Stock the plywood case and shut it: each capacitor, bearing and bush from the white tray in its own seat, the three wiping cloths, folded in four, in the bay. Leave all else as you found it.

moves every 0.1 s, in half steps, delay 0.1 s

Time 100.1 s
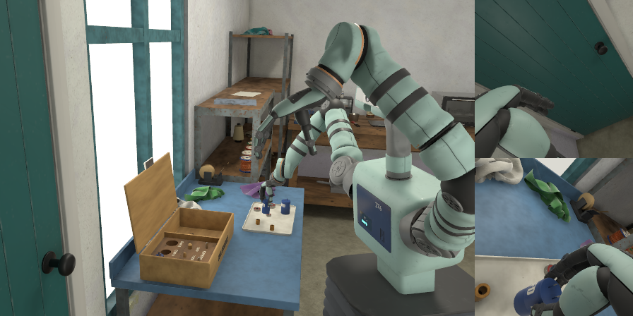C516 R536662657500600501449499586027t513518605i518558605m504558605e596561634 L525547425500600500598500519081t513510603i518411604m503410605e597552402

R476432472498488500500t502516496i499490498m500494498e522472477
R468454463500482500500t502517495i499489497
R462472454500474502500t502517496
R461482449498470500500
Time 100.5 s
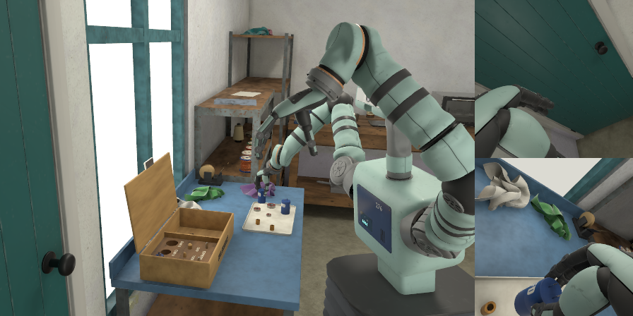C516 R529652649500600500438500578026t513519604i518558605m503558605e598557631 L525547424500600500598500519081t513510603i518411604m503410605e597552402

R463486446498468500500
R463486446500468502500
R463484446500468502500
R462486444500468500500
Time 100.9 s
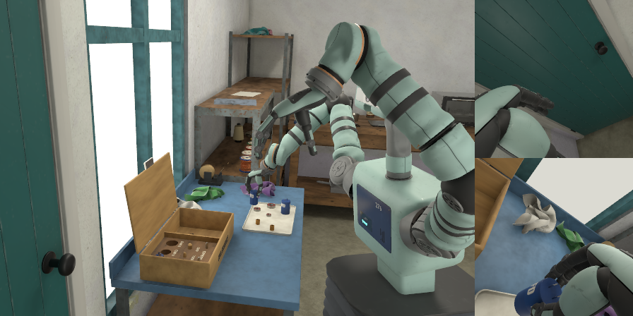C516 R521649637500600500421500561026t513519604i518558605m503558605e596558632 L525547425500600500598500519081t513510603i518411604m503410605e597552402

R460486445498468500500
R461486447498468500500
R461486447500468500500
R459488445500468502500
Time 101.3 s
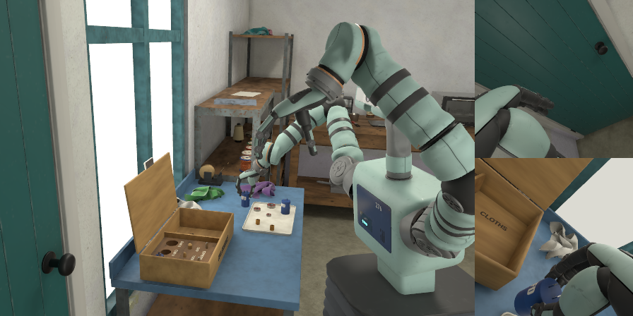C516 R512647625501600500408501540026t513519604i518558605m503558605e592561634 L525547425500600500598500519081t513510603i518411604m503410605e597552402

R455490446498468502500
R450492445498468500500
R446496445500468500500t500517496
R446496443500468502500
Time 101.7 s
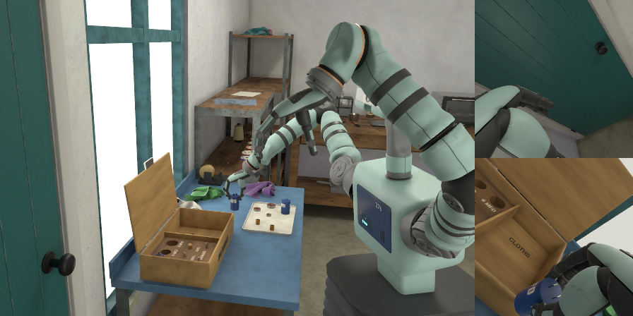C516 R501646612501600500401501516026t513519604i518558605m503558605e584570639 L525547424500600500598500519081t513510603i518411604m503410605e597552402

R446496443498470502500
R446496445498470502500
R446496445500468502500
R446496443500468500500
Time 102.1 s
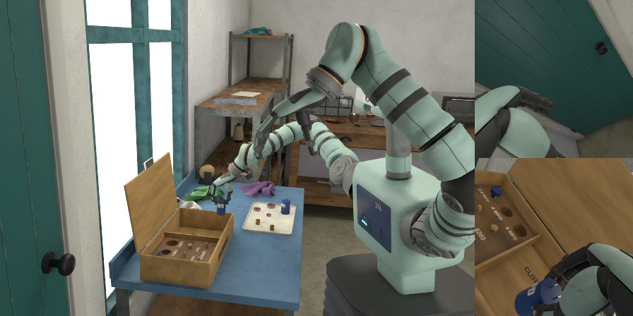C516 R488646600500600500400500492026t512519604i518558605m503558605e573585642 L525547425500600500598500519081t513510603i518411604m503410605e597552402

R446496443500468500500
R446496443498468502500e435558480
R448498443498468502500
R448496443500468502500
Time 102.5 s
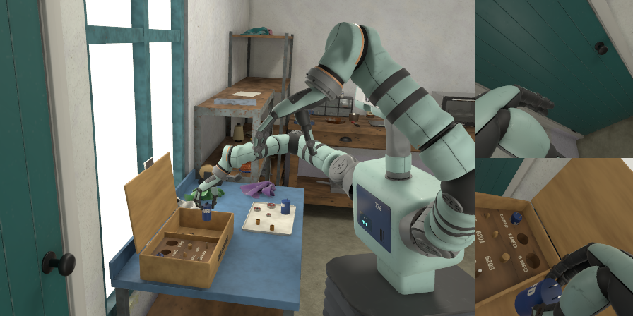C516 R476646588501600499405500468026t512519604i518558605m503558605e559599638 L525547425500600500598500519081t513510603i518411604m503410605e597552402

R448496443500470502500
R446496445500470502500
R444498446500470502500t503517496
R440504447500474502500
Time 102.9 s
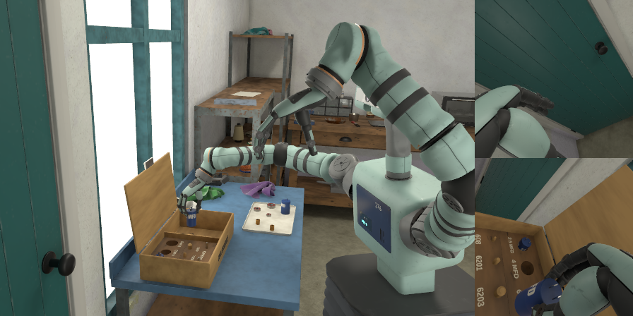C516 R463646575501600500415500447026t512519604i518558605m503558605e544608627 L525547425500600500598500519081t513510603i518411604m503410605e597552402

R437512449500480502500
R438520453500484502500
R443530460500488502500
R462542475500494502500
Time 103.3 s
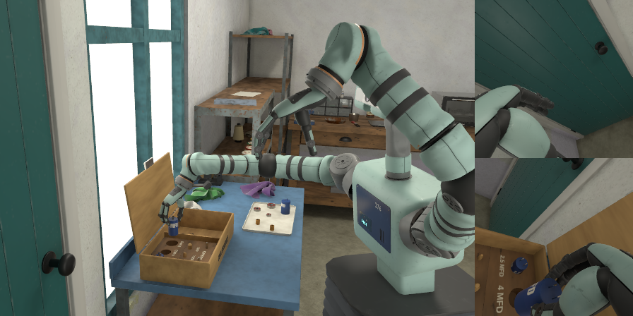C516 R449651565501600500423501436026t513519605i518558605m503557605e532614611 L525547424500600500598500519081t513510603i518411604m503410605e597552402

R484548489500498502500
R495544497
R500532502t501515496i499491498
R502516502t500512497i499493498m501496498
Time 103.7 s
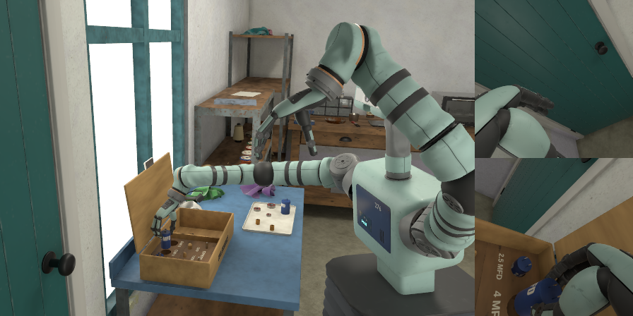C516 R447661563501600500424500435026t513519605i518558605m503557605e531619607 L525547424500600500598500519081t513510603i518411604m503410605e597552402

hold
hold
Rm500496499
hold
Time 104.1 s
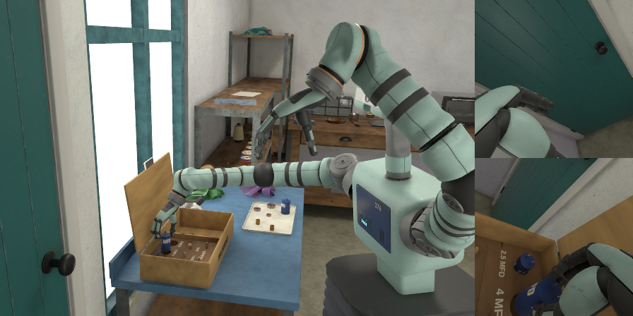C516 R447662563500600500424500435027t512518604i517558605m504558605e531620607 L525547424500600500598500519081t513510603i518411604m503410605e597552402

hold
Rt501513497i500492498m500495498
R504496501t502514497
hold
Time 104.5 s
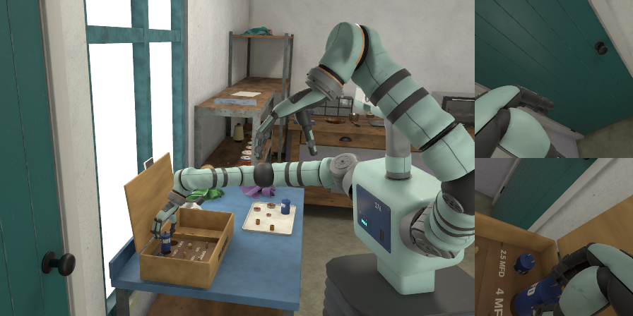C516 R447662563500600500424500435027t512518604i517558605m504558605e531620607 L525547424500600500598500519081t513510603i518411604m503410605e597552402

R502496502i500491498
Rt501515497
hold
R504498499
R504502499
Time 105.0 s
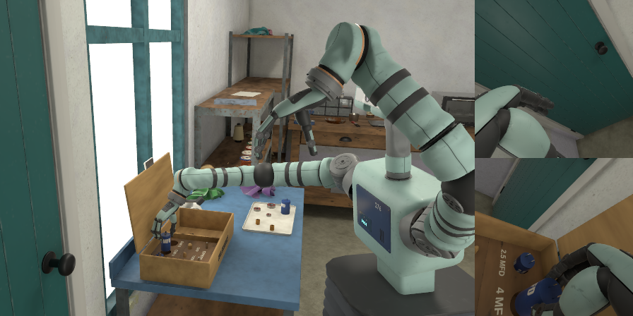C516 R447662563500600500424500435026t512519604i518558605m503558605e531620607 L525547424500600500598500519081t513510603i518411604m503410605e597552402

R502506500
R502508500
R502506502
R502506502
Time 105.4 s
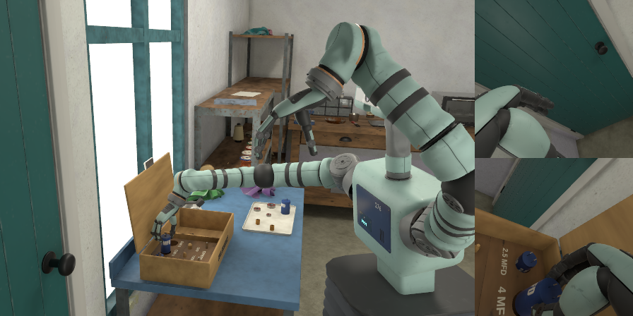C516 R447664563500600500424500435026t512519605i518558605m503558605e531621607 L525547424500600500598500519081t513510603i518411604m503410605e597552402

R502508500
R504508499
R504506499
R502506500
